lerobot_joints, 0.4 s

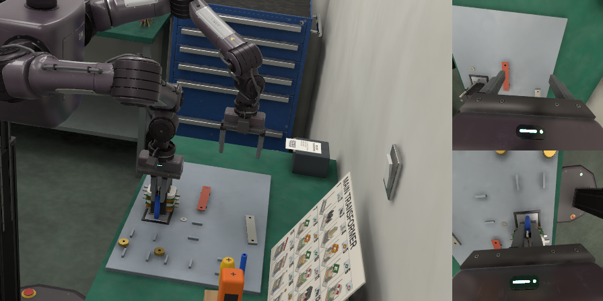R joints 103 17 -119 112 -62 2 92, 381 -47 81, 0 -1 -100, -100 -1 0, 12. L joints 107 23 -122 77 -69 21 55, 571 157 147, 0 0 -100, 100 1 0, 95. Torso joints 740. Base. Camera 618 -1462 975, -5 89 -46, 99 11 12
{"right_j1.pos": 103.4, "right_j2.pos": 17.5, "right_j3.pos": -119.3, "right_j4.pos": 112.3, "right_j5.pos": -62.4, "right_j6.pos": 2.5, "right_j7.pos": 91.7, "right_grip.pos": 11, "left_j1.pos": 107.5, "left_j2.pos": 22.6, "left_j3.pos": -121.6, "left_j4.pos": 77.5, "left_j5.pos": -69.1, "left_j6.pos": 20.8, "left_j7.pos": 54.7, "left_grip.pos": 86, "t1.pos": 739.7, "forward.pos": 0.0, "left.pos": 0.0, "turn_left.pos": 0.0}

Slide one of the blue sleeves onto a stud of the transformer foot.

{"right_j1.pos": 103.5, "right_j2.pos": 17.6, "right_j3.pos": -119.2, "right_j4.pos": 112.3, "right_j5.pos": -62.5, "right_j6.pos": 2.6, "right_j7.pos": 91.7, "right_grip.pos": 21, "left_j1.pos": 107.5, "left_j2.pos": 22.6, "left_j3.pos": -121.6, "left_j4.pos": 77.5, "left_j5.pos": -69.2, "left_j6.pos": 20.8, "left_j7.pos": 54.7, "left_grip.pos": 86, "t1.pos": 739.7, "forward.pos": -0.1, "left.pos": 0.0, "turn_left.pos": 0.0}
